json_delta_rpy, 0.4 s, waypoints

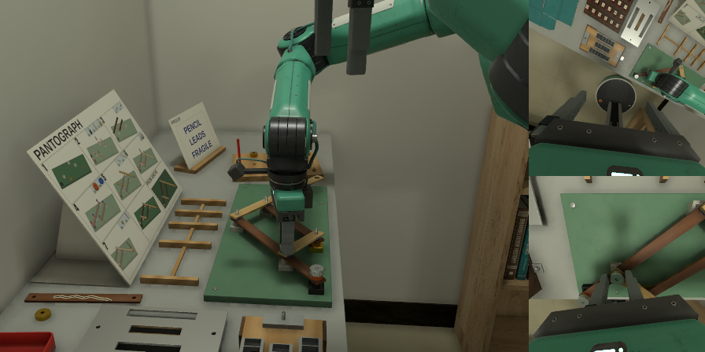R 500 -136 849, 0 0 -100, -12 -99 0, 31. L 493 74 1237, 0 0 -100, 0 -100 0, 110. Base. Camera 723 698 1361, -20 -90 -40, -98 21 0

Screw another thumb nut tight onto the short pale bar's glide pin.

{"right": {"position": {"x": -0.1, "y": -0.3, "z": -0.3}, "rotation": {"roll": 0.0, "pitch": 0.2, "yaw": -2.0}, "grip": 0.15}, "left": {"position": {"x": -0.1, "y": -0.4, "z": 0.0}, "rotation": {"roll": 0.0, "pitch": -0.1, "yaw": 0.0}}, "base": {"forward": -0.3, "left": -0.2, "turn_left": 0.0}}
